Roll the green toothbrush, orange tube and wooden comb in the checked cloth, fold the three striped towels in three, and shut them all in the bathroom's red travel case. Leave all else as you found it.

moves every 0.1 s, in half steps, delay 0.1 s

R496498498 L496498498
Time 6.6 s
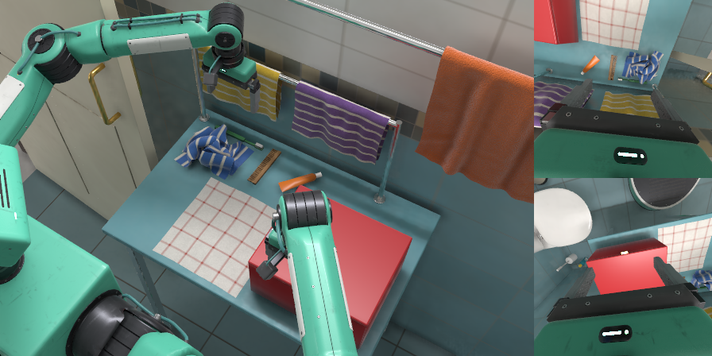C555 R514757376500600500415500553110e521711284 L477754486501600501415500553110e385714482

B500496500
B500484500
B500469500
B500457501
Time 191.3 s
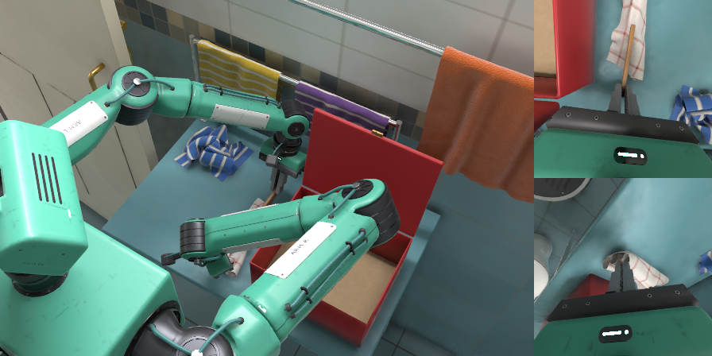C555 R472819416518594528456482588003e542722389 L503812463484595474418502558007e427724461

R493496492494500504500 L497492501
R493496492 L497490501
R493496492497500503500 L498490504
R494496493497500503500 L499488502
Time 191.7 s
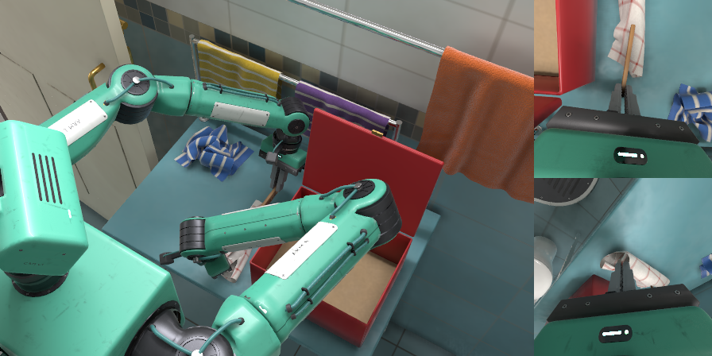C555 R470819415516595525456484588003e542722388 L503811464484595474418502558007e427723461

R494494493495500502500 L498488499
R494494493495500502500 L497488501
R494494495497500503500 L497488501
R494494495497500503500 L497488501
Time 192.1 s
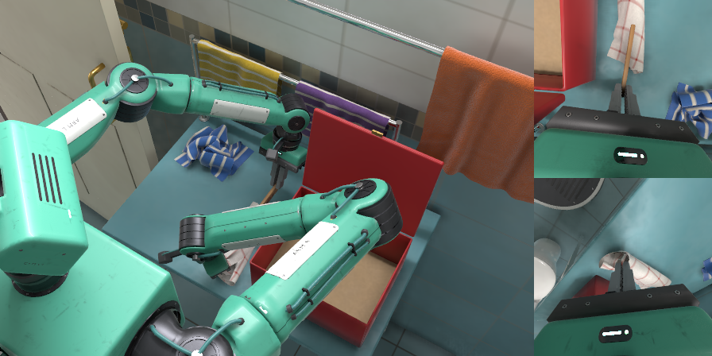C555 R469818414514597522457486589003e542721388 L503809464484595474418502558007e426722461

R494496495495500502500 L497488501
R494496495495500502500 L497486501
R495494496497500503500 L497486501
R495494496 L497488501
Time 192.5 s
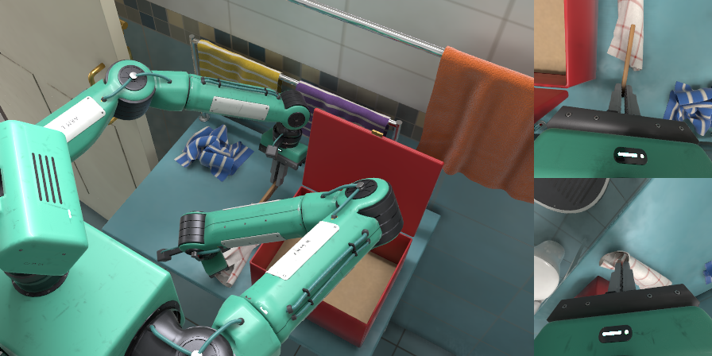C555 R468817413512598519457488589003e543721388 L503806465484595474418502558007e426721462

R497498497497500501500
hold
R500498500500500500500
hold
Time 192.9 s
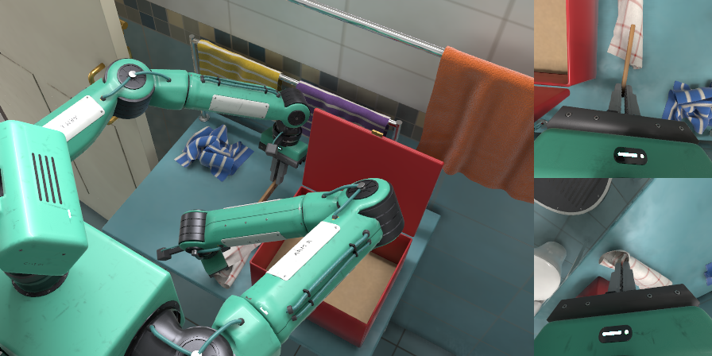C555 R468817413511598517457489590003e543721388 L503805465484595474418502558007e426720462

L494498499498498499500
L487496505497492501500
L481496513497484503500
L477496518496476505500e485500509
L473496521496472505500
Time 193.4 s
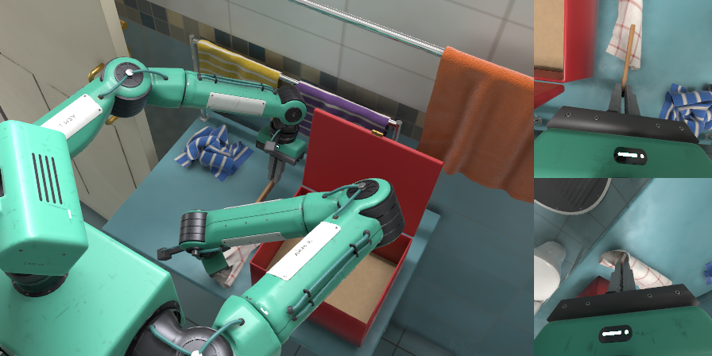C555 R468817413511598518457489589003e543720388 L500805467484595471415502552007e423721463

L473494521496472505500
L474494519497472503500
L477496518497472503500
L479498517497472501500
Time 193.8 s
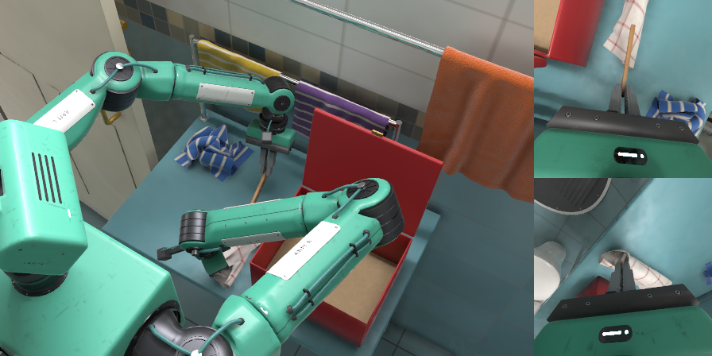C555 R468817413511598518457489590003e543720388 L495804471488593465406501533007e417720467

L482498516498474499500
L484498515501474498500
L487500514501472498500e475492511
L487500514502472496500e475494513
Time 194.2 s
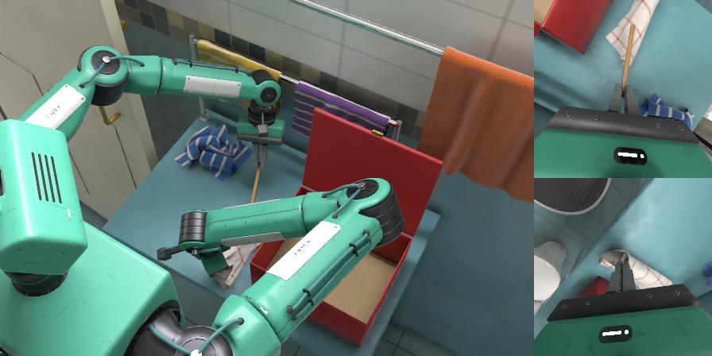C555 R468817413511598518457489590003e543720388 L491804475496593463401501513007e410720471

L486500516502472495500
L486502516503472493500
L489502515505472494500
L490502513506472492500
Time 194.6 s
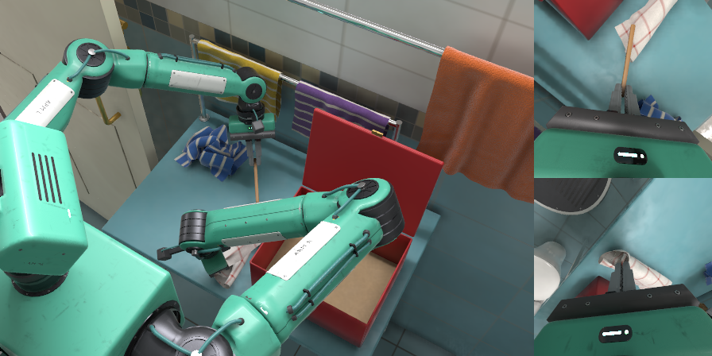C555 R468817413511598518457489590003e543720388 L489805479507593464400505492007e402718474

L492504512504472491500
L492504512504472491500
L492504512505472489500e470492508
L492506512507474490500
